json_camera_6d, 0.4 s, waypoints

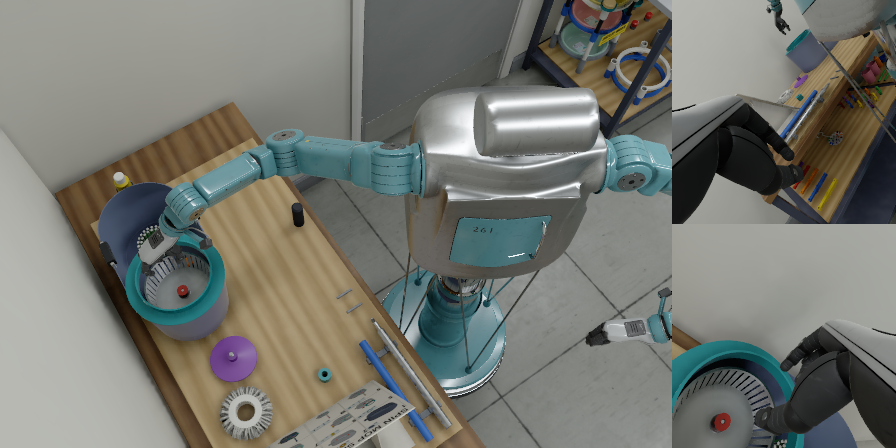R -404 100 1609, 1 46 89, -89 41 -20, 35, tips 15 13 125, 15 81 126, 7 44 74. L 611 277 1610, -32 45 83, 94 7 33, 2, tips 15 -34 124, 16 -59 125, 6 -44 74. Base. Camera 1775, -2 -46 -89
{"right": {"position": [-0.404, 0.100, 1.609], "rotation": [0.458, 0.785, -0.417, -0.889, 0.412, -0.202], "gripper": 0.035, "thumb": [0.015, 0.013, 0.125], "index": [0.015, 0.081, 0.126], "middle": [0.007, 0.044, 0.074]}, "left": {"position": [0.611, 0.277, 1.610], "rotation": [-0.090, -0.888, 0.451, 0.943, 0.069, 0.326], "gripper": 0.002, "thumb": [0.015, -0.034, 0.124], "index": [0.016, -0.059, 0.125], "middle": [0.006, -0.044, 0.074]}, "base": [0.000, 0.000, 0.000]}

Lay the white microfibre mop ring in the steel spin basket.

{"right": {"position": [-0.358, 0.242, 1.617], "rotation": [0.377, 0.817, -0.435, -0.925, 0.357, -0.130], "gripper": 0.035, "thumb": [0.015, 0.012, 0.125], "index": [0.015, 0.081, 0.126], "middle": [0.007, 0.044, 0.074]}, "left": {"position": [0.611, 0.277, 1.610], "rotation": [-0.090, -0.888, 0.450, 0.943, 0.069, 0.326], "gripper": 0.002, "thumb": [0.015, -0.035, 0.124], "index": [0.015, -0.059, 0.125], "middle": [0.006, -0.044, 0.074]}, "base": [0.000, 0.000, 0.000]}
